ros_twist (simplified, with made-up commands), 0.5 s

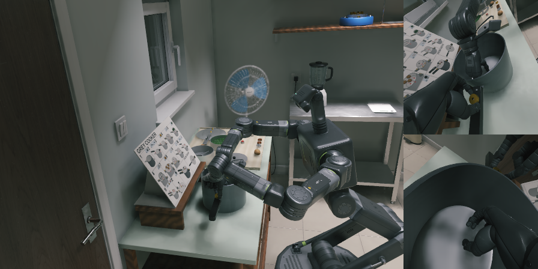R 547 86 22, -7 -12 -99, 50 86 -14, 32, tips 15 23 124, 23 69 127, 7 70 125, -10 41 66, -21 39 60. L 573 207 136, 0 0 -100, -25 97 0, 13, tips 19 -26 125, 15 -64 125, 7 -44 64, -10 -41 57, -22 -40 52. Base. Camera 605 1408 911, 1 -93 -38, -100 2 -7

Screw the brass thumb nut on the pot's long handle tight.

right_twist: {linear: {x: 0.000, y: 0.000, z: 0.000}, angular: {x: 0.00, y: 0.00, z: 0.00}}
right_gripper: {position: 0.038}
right_thumb: {thumb_x: 0.000, thumb_y: 0.000, thumb_z: 0.000}
right_index: {index_x: 0.000, index_y: 0.001, index_z: -0.002}
right_middle: {middle_x: 0.000, middle_y: 0.000, middle_z: 0.000}
right_ring: {ring_x: 0.000, ring_y: 0.000, ring_z: 0.000}
right_little: {little_x: 0.000, little_y: 0.000, little_z: 0.000}
left_twist: {linear: {x: 0.000, y: 0.000, z: 0.000}, angular: {x: 0.01, y: 0.01, z: 1.76}}
left_gripper: {position: 0.018}
left_thumb: {thumb_x: 0.000, thumb_y: 0.006, thumb_z: -0.001}
left_index: {index_x: 0.000, index_y: -0.008, index_z: 0.000}
left_middle: {middle_x: 0.000, middle_y: 0.001, middle_z: 0.007}
left_ring: {ring_x: 0.000, ring_y: 0.000, ring_z: 0.002}
left_little: {little_x: 0.001, little_y: 0.001, little_z: 0.004}
cmd_vel: {linear: {x: 0.000, y: 0.000}, angular: {z: 0.000}}
